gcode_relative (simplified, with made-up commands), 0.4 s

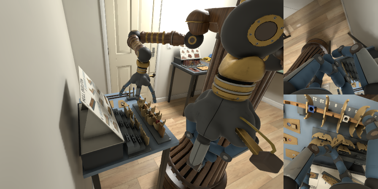R 522 -170 192, 10 -5 -99, 50 86 0, 0, tips 0 -9 178, 116 0 177, 0 10 178, -116 0 177. L 581 412 356, -1 0 -100, 94 35 -1, 5, tips 0 17 168, -25 0 113, -1 -7 177, 15 0 151. Base. Camera 812 544 645, -36 -80 -49, -92 39 4

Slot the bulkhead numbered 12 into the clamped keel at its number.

T1 G91 G1 X-29.3 Y-77.4 Z-6.7 A0.3 B0.1 C16.3 S0.0
T2 G91 G1 X-0.2 Y-0.5 Z0.3 A0.0 B0.0 C0.0 S5.9
T2 M100 (thumb) 0.0 0.9 1.7
